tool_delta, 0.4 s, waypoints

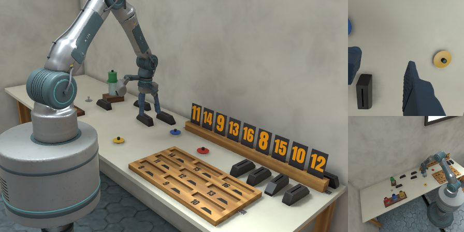R -128 614 1559, -8 100 -3, -90 -8 -43, 68. Base. Camera 740, 1 37 93, 100 -3 0

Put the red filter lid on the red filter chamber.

R627415515498500500500 B500500500
